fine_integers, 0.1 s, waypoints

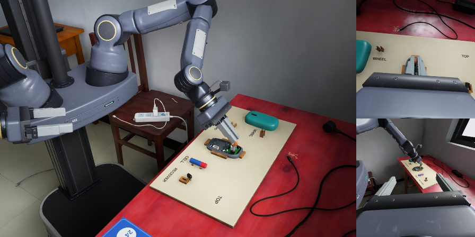R 396 -195 245, 35 91 -21, 93 -31 19, 110. L 616 202 69, 68 13 -72, 18 -98 0, 6. Camera 1050 -440 661, -60 57 -56, 71 70 -5
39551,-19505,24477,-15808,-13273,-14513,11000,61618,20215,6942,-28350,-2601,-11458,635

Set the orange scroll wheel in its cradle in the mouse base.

39548,-19476,24485,-15805,-13280,-14520,11000,61563,20249,6140,-28295,-2788,-11450,1
